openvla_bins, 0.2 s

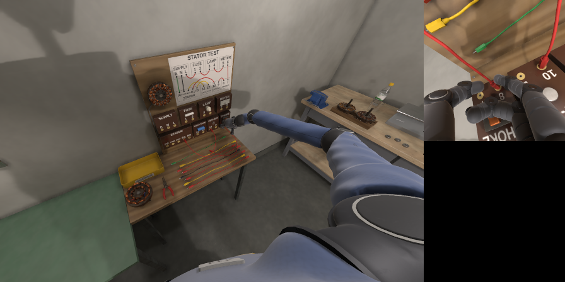R 102 -121 1244, -35 5 94, -93 -17 -33, 1, tips 0 -32 170, 15 8 177, -15 -25 119. Base. Head -20 45. Camera 931, 0 -70 -72

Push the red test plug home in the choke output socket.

132 127 117 128 127 127 0 128 128 128 128 128 128 128 128 128 128 128 128 128 128
